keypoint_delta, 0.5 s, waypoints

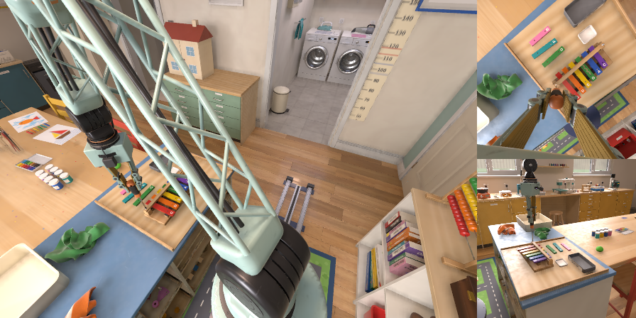R -449 641 506, 0 100 0, 96 0 28, 31. Camera 1648, 0 69 72, 100 0 0

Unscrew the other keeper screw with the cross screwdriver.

R500502500533500502466500499
